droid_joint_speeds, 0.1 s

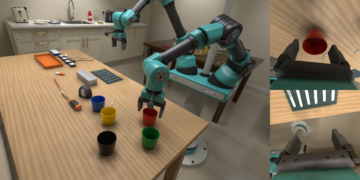R joints 15 18 108 -25 51 0, 508 -489 208, 0 0 -100, 0 -100 0, 94. L joints -17 62 67 -22 59 52, 767 59 72, 0 0 -100, 37 -93 0, 90. Camera 1240 378 489, -65 -58 -49, -70 70 9

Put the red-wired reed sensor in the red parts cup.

[0.00, -0.01, 0.00, 0.00, 0.00, 0.00, 0.00, 0.02, 0.06, 0.04, -0.03, -0.10, 0.03, 0.04]
